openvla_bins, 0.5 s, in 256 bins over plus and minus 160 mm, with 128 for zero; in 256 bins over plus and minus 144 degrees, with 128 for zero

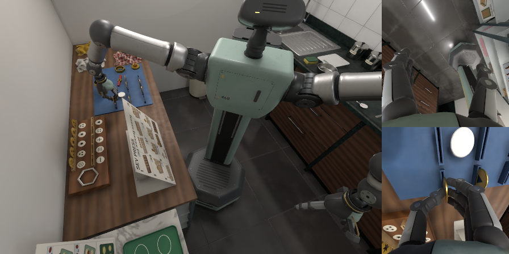R -500 -184 1189, 9 58 81, 94 -32 12, 0, tips 0 -7 145, 23 10 147, 0 8 147, -23 7 147. L 450 303 638, -4 61 79, -95 -28 16, 126, tips 0 76 145, 23 -74 147, 0 -74 147, -23 -74 147. Base. Camera 1706, 4 -61 -79

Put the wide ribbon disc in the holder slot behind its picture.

130 167 60 128 128 128 0 128 129 128 128 127 127 128 127 128 128 128 128 128 128 128 128 128 128 255 128 128 128 128 128 128 128 128 128 128 128 128 128 128 128
